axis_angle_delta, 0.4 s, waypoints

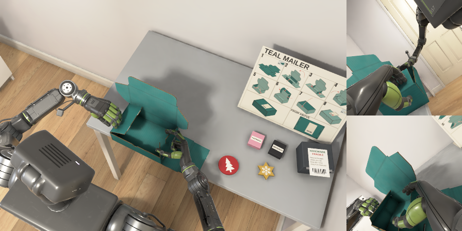R 428 -110 879, -1 100 -5, 100 1 10, 70, tips 18 4 125, 23 89 126, 7 90 125, -10 41 64, -21 39 58. L 401 113 883, -4 -60 -80, 4 80 -60, 39, tips 15 -20 124, 21 -72 125, 4 -75 125, -12 -75 122, -28 -77 109. Base. Camera -74 -373 2136, 44 20 -88, 43 -90 1

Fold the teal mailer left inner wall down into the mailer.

right position: 0.1 0.0 -0.2; rotation: -0.65 -0.34 -0.68 0.1; gripper: 7.0; thumb: -0.3 0.0 0.0; index: 0.0 0.0 0.0; middle: -0.1 -0.2 0.0; ring: 0.0 0.0 0.0; little: 0.0 0.0 0.0
left position: 0.0 0.3 0.1; rotation: -1.00 0.07 0.01 3.0; gripper: 4.1; thumb: 0.0 0.0 0.1; index: 0.0 -0.3 0.1; middle: 0.0 0.0 0.1; ring: 0.0 0.0 0.0; little: 0.0 0.0 0.0
base: 0.0 0.0 0.0
